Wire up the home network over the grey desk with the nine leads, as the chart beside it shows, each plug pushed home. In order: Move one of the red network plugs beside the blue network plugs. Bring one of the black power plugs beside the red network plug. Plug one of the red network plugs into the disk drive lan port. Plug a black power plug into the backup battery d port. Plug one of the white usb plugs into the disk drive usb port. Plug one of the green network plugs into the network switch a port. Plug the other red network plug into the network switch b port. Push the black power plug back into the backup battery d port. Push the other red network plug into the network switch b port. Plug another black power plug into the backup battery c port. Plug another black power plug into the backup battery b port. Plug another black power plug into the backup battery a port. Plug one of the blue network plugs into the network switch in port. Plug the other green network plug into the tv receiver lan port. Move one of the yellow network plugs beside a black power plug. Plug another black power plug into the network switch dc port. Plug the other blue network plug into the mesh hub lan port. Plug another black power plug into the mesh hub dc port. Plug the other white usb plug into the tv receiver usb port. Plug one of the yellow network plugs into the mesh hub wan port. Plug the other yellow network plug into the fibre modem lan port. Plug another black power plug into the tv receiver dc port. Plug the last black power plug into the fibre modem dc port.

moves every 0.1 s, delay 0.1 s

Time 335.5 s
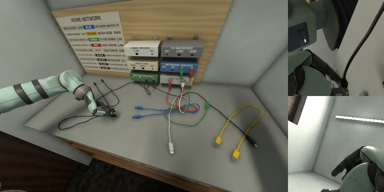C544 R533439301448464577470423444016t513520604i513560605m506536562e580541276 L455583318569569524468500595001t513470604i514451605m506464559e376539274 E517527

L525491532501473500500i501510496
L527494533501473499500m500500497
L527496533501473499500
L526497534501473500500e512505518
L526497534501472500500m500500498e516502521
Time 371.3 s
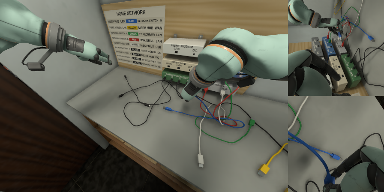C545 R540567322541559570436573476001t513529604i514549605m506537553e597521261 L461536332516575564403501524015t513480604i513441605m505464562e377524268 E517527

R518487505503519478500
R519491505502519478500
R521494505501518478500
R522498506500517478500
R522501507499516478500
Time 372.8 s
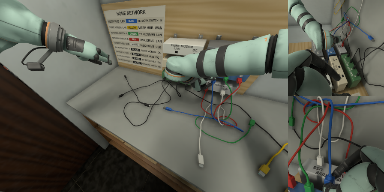C545 R567568335596500529500600500001t513529604i514549605m506537553e566516273 L461536332516575564403501524015t513480604i513441605m505464562e378524268 E517527

R502499502499499501500
R504499505498499501500
R505499506498499501500
R505498507498499501500
R505498506
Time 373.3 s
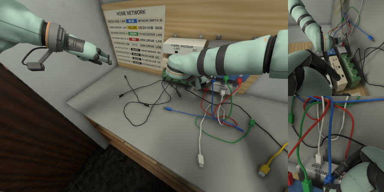C545 R568568338595502530499600497001t514529604i514549605m506537553e566517273 L461536332516575564403501524015t513480604i513441605m505464562e378524268 E517527

R504499504
R503499502
R503498501
R502498501
R502499501
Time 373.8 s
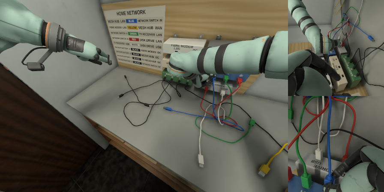C545 R570568341595503530498600497001t514529604i514549605m506537553e566519274 L461536332516575564403501524015t513480604i513441605m505464562e378524268 E517527

R502499501
R502498501
Rt500510497
hold
hold
R502498501t501517494i503482492m500500501
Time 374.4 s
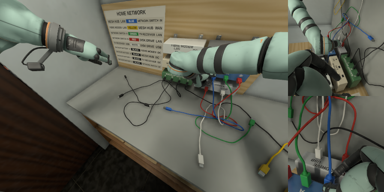C545 R570568342595503530498600496001t514529604i514549605m506537553e566519274 L461536332516575564403501524015t513480604i513441605m505464562e378524268 E517527

R503498502t502527488i505473486
R503498502t502528486i505472484
R504498503t502528486i504471483m500500499
R504498503
R503497502
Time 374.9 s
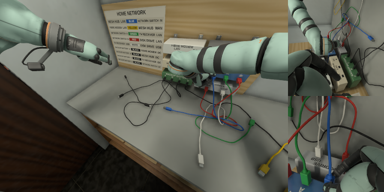C544 R571568343595503530498600496000t514530604i514548605m506537553e566520275 L461536332517575564403501524015t513480604i513441605m505464562e378524269 E517527

R504497503
R505498504
hold
hold
hold
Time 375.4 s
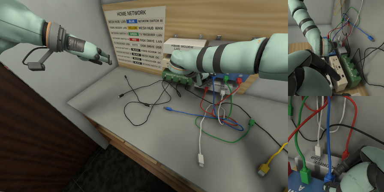C544 R571568344595503530498600496000t515531604i514548605m506537553e565521275 L461536332517575564403501524015t513480604i513441605m505464562e378524269 E517527

R505498503
R505498504t502529485i506469481
R506499505
R507499505
R505498504
R505498504
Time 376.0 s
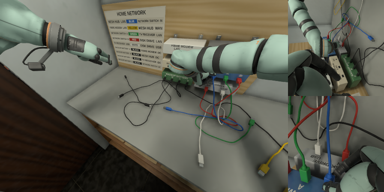C544 R572568345595503530498600496000t515531604i514548605m506537553e565521276 L461536332517575564403501524015t513480604i513441605m505464562e378524269 E517527

R506498504
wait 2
R504498501
R502498498
R500499497t501530484i506470482
R499499495
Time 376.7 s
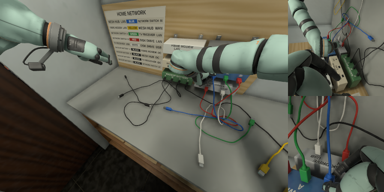C544 R572568344595503530498600496000t515530604i513548605m506537553e565521275 L461537332517575564403501524015t513480604i513441605m505464562e378524269 E517527

R499498495
hold
hold
Rt502516494i503484493
Rt501500500i500499500
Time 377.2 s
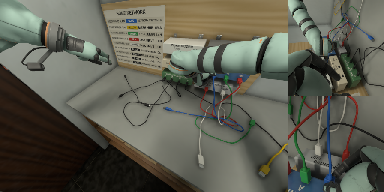C545 R571568343595503530498600497000t514530604i513548605m506537553e565520274 L461536332516575564403501524015t513480604i513441605m505464562e377524268 E517527

Rt500499500i499501500
Rt500499500i499501500
Rt500499499i500501499
Rt500498499i500502499
Rt500492500i500508500m500500503
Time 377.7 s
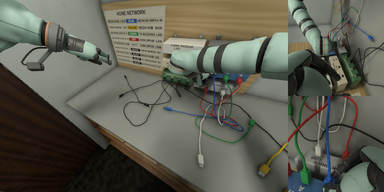C545 R571568343595503530498600497004t514528604i513551606m506537553e565520275 L461536332516575564403501524015t513480604i513441605m505464562e378524268 E517527

Rt499492500i499509500m500499503
Ri499506500m499499507
Ri500502500m499499506
Rm500500505
Rm500500502
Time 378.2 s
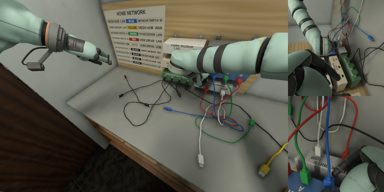C545 R571568343595503530498600497015t513520604i513559605m505536559e565520275 L461536332516575564403501524015t513480604i513441605m505464562e378524268 E517527

R497499499t500500501m500500502
R489499500m500501502
R480499497500501500500m500501501
R472498492
R471498489
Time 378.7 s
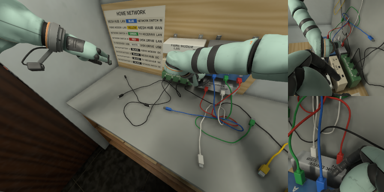C545 R566568343595503530498600496016t513519605i513560605m505537562e561521275 L461536332516575564403501524015t513480604i513441605m505464562e377524268 E517527

R477499490
R487499493
hold
R500499498
hold
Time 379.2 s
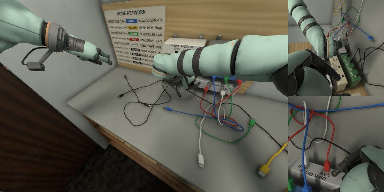C545 R555568339596503530498600497016t513520605i513560605m505537562e555520275 L461536332516575564403501524015t513480604i513441605m505464562e378524268 E517527

hold
R500487497 L502492498500499497500
R498476493 L504485498500499494500
R492473483 L505477498501499491500
R487474474 L507471498501498488500
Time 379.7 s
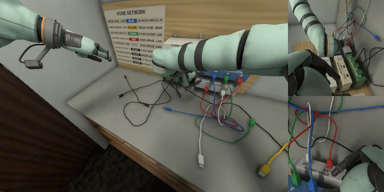C545 R554562337595503530498600497016t513520605i513560605m505537562e555516274 L462532332520574564403507523015t513480604i513441605m505464562e378524268 E517527

R487483474 L508468498502497486500
R490494479 L509466498503498486500
R495499488 L510466498503498486500
L510466499504498486500
L510465498506498486500
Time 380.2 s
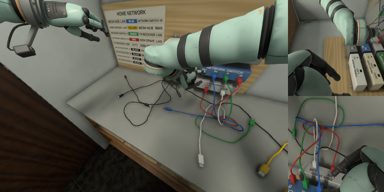C545 R549557328595503530498600497016t513520605i513560605m505537562e555508270 L467514332536564569407531519015t513480604i513441605m505464562e378523268 E517527

L509466497507498487500
L509466497508499488500
L510466497508499488500
L511466498508499489500
L511466498509499489500
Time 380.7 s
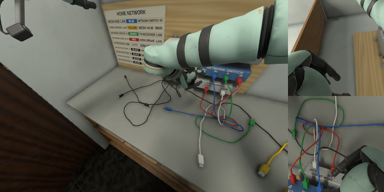C545 R549557328596503529498600497016t513520605i513560605m505537562e555508270 L472495331546544577416550522015t513480604i513441605m505464562e379523270 E517527

L510466498510499490500
L510466497510499491500
L510466497511499492500
L511466498512499492500e511495513
L511466498511499493500
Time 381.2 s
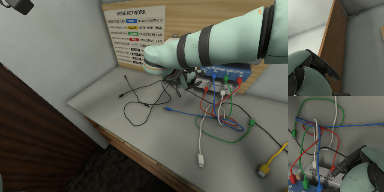C545 R549557328596503529498600497016t513520605i513560605m505537562e555508270 L478476331551521584425559531015t513480604i513441605m505464562e384522277 E517527

L511466497511499494500
L510466498512500495500
L510467498512500496500
L510469498512500496500
L509472498511500497500
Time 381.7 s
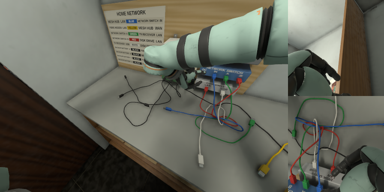C545 R549557328596503529498600496016t513520605i513560605m505537562e555508270 L483458331552498586431558543015t513480604i513441605m505464562e392519285 E517527

L507479498508500499500
L505485498505499499500
L503492498
L501497498501500500500
hold
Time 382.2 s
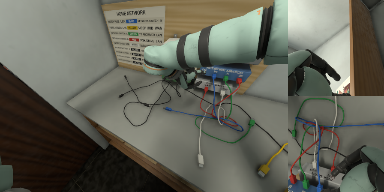C545 R549557328596503529498600497016t513520605i513560605m505537562e555508270 L485449331551488585432555549015t513480604i513441605m505464562e397516289 E517527

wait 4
R501498499
L500499498
hold
hold
hold
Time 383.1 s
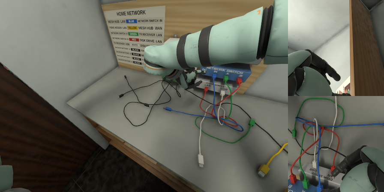C545 R549557328596503529498600497016t513520605i513560605m505537562e555508270 L485449331551488585432554549015t513480604i513441605m505464562e397517289 E517527

R501499499 B500502497
B500509486
B501519472
B502529459
B502537447
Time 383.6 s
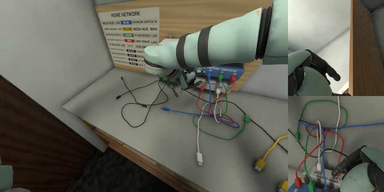C544 R548557328596503530498600497016t513520605i513560605m505537562e554508271 L485449331551488585432554549015t513480604i513441605m505464562e396517288 E517527

B503543438
B504546432
B504548430
B503547431
B503544435
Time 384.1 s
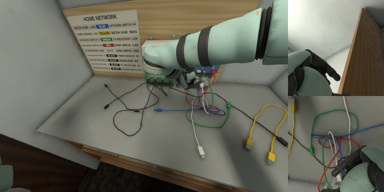C544 R549557328596503530498600496016t513520605i513560605m505537562e555508271 L485450331551488585432554549015t513480604i513441605m505464562e397517286 E517527

B503539443
B502532453
B501523466
B501514480
hold
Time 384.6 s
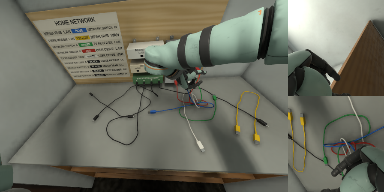C545 R549557328596503529498600496016t513520605i513560605m505537562e556508270 L485450331551488585432554549015t513480604i513441605m505464562e398516288 E517527

hold
hold
hold
L499499499
hold
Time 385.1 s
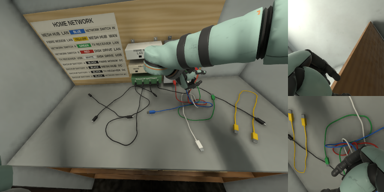C544 R549557328596503530498600497016t513520605i513560605m505537562e555508270 L485449331551488585432554549015t513480604i513441605m505464562e397517289 E517527

hold
hold
hold
hold
R505498500501501504500
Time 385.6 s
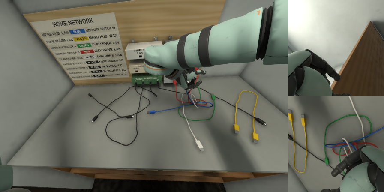C544 R549557328596503529498600497016t513520605i513560605m505537562e555508270 L485449331551488585432554549015t513480604i513441605m505464562e397517289 E517527

R510497502502503510500
R516497505504505516500
R523497507505506520500
R528496509507505522500
R530495510508505523500
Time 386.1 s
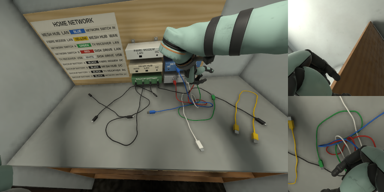C545 R557557331594526523472596504016t513520605i513560605m505537562e567509269 L485449331551488585432554549015t513480604i513441605m505464562e397517289 E517527

R532496509508504523500
R532497509509503523500
R531497509510502522500
R531499508511501521500
R527505507512500521500
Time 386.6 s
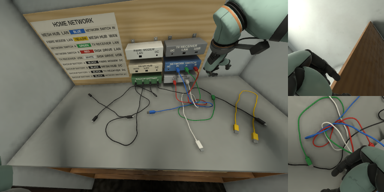C545 R573557337576560525435572522016t513520605i513560605m505537562e591516263 L485449331551488585432554549015t513480604i513441605m505464562e397517289 E517527

R522511505512499520500
R517518503513498519500
R513524501514497518500
R509528499514496517500
R507530499514495517500
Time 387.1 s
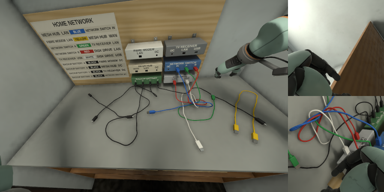C544 R582567340549575544413537533016t513520605i513560605m505537562e611532252 L485449331551488585432554549015t513480604i513441605m505464562e397517289 E517527

R506531499515494516500
R506532499515493514500
R505534498513493512500
R504534499511495509500
R502528499507497505500
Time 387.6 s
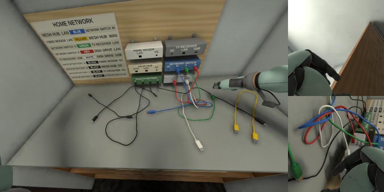C544 R585585341523571567404504528016t513520605i513560605m505537562e621551239 L485449331551488585432554549015t513480604i513441605m505464562e397517289 E517527

R500520499
R498510499
hold
hold
hold
hold
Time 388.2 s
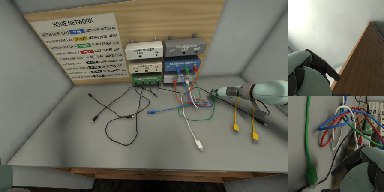C544 R585593341520568570404500527016t513520605i513560605m505537562e622559237 L485449331551488585432554549015t513480604i513441605m505464562e397517289 E517527

R500498499
R499501499
R497506499501501500500
R497511499501502500500
R499515499500501500500
R499514499
R499510499
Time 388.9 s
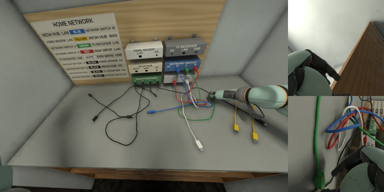C544 R585598341521568570404500528016t513520605i513560605m505537562e622561237 L485449331551488585432554549015t513480604i513441605m505464562e397517289 E517527

R500506499
hold
hold
R499499499
hold
Rt501506500i500495500
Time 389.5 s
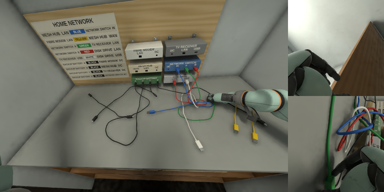C544 R585602342521568570404500528016t512519605i513559605m505537562e621563237 L485449331551488585432554549015t513480604i513441605m505464562e397517289 E517527

R499498499500501500500
Rt501506500i500495500
R499499499t500506500i500495500
Rt500506500i500495500
Rt500506500i500495500
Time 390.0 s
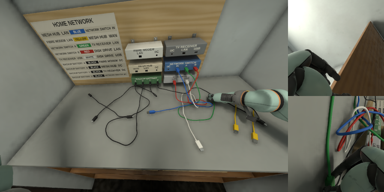C544 R584602342521568570404500529006t512526605i513554606m505537562e621563237 L485449331551488585432554549015t513480604i513441605m505464562e397517289 E517527

Ri501494500
Rt501505498i501495498
Rt501509497i501491497m500500498
Rt502513495i502488495m500500497
Rt502511496i502489496
Rt501511496m500500497
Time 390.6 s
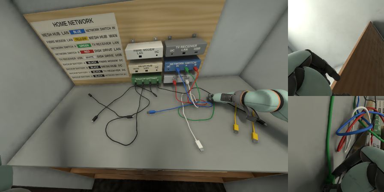C544 R584602342521568570404500529002t512529605i513552606m505537561e621563237 L485449331551488585432554549015t513480604i513441605m505464562e397517289 E517527

Rt501510497i502490497
R499493499t501511496i502489496m500500497
R497484499501500499500
R494471500t501507498i501492498m500500497
R489460501500498500500t501505499i501495499e499481508
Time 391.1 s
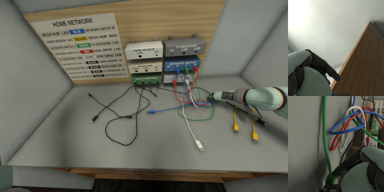C544 R584597341522567571404500529002t512529604i513551605m505537556e621561237 L485449331551488585432554549015t513480604i513441605m505464562e397517289 E517527

R485452503500497500500e497478511
R482446503500495500500e494478513
R481443503500494500500i500494498m500500501
R479442503500494501500
R476445501500494501500
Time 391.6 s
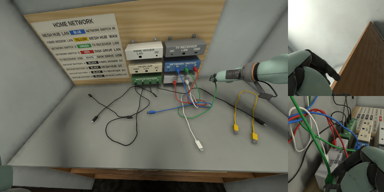C544 R575570344516567572402500521003t512528605i513551605m505537555e620549242 L485450331551488585432554549015t513480604i513441605m505464562e397517289 E517527

R470448499500494500500
R464451498500494500500
R459455496500493500500
R455467497500493500500
R453485501500494500500
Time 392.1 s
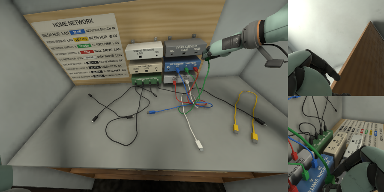C544 R555543343507568573400500509003t513528605i513551605m506537555e612537252 L485450331551488585432554549015t513480604i513441605m505464562e397517289 E517527

R463500508500496500500
R481509514500498501500
R494513516t501507498
R500512514t501508498i501493498
R501507508t501509497i502492497m500500499
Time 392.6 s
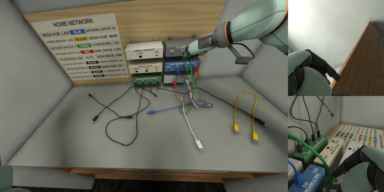C544 R542546350503568573400500504003t513528605i513551605m506537555e603536261 L485450331551488585432554549015t513480604i513441605m505464562e397517289 E517527

R501502502t501506499i501495499
hold
Rm500500501
Rt500505498
hold
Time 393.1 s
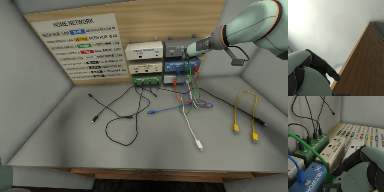C544 R542548352503568573400500504003t513529605i513552606m506537555e602538263 L485450331551488585432554549015t513480604i513441605m505464562e397517289 E517527

R500499500499500500500
R501498503497500501500
R501497505496500502500
R501497506496500502500
R501497506496500502500
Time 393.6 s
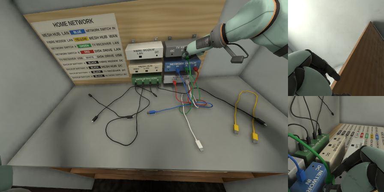C544 R542548354501572570400498504003t512529604i513552606m506537556e600537264 L485450331551488585432554549015t513480604i513441605m505464562e397517289 E517527

R502498506496501501500
R501498505496500501500
R501497505
R500498504
R500499502
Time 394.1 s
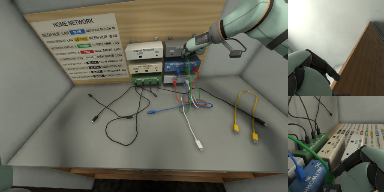C544 R543548358500576565400496504003t512529604i513552606m506537556e595536267 L485450331551488585432554549015t513480604i513441605m505464562e397517289 E517527

R501498501
R501498501
R500499501
R500499502
hold
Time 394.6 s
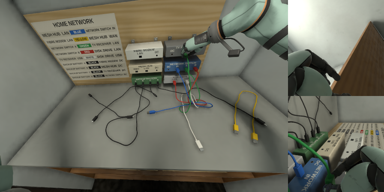C544 R543548360500576565400496504003t512529604i513552606m506537556e593536268 L485450331551488585432554549015t513480604i513441605m505464562e397517289 E517527

Rt501506499i501493498
Rt501507498i501492497
Rt500508498i501491497m500500499
Rt500510497i501490497m500500498
R501498500t501518494i503483494m500500499
